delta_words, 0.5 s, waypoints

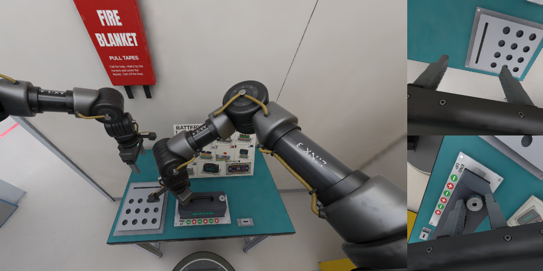R -89 595 230, 1 100 0, -72 0 70, 33. L -273 515 360, 0 100 0, 4 0 -100, 84. Base. Head -2 45. Camera 710, 0 70 71, 100 0 0

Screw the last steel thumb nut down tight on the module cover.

R right 1 away 1 ccw 63 L right 0 B500500500
